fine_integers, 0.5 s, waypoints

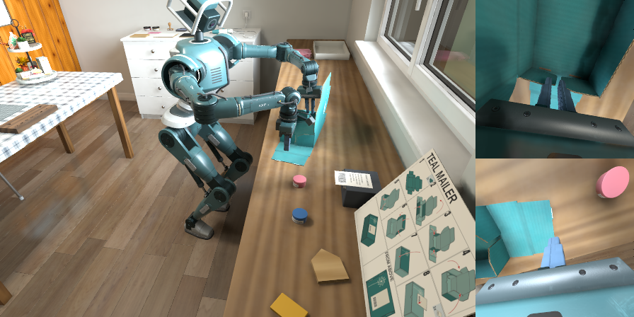R 514 -266 74, 0 0 -100, 7 -100 0, 0. L 538 105 69, 12 0 -99, -99 6 -12, 13. Base. Camera 722 -1252 694, -33 76 -56, 93 37 -4
51382,-26575,7434,31357,1033,73,0,53821,10466,6922,-20942,22217,-1226,1335,0,0,0

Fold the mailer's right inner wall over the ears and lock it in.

52189,-28285,1152,31372,-918,65,22,53872,10553,5607,-21032,22301,-1045,1634,7,0,1
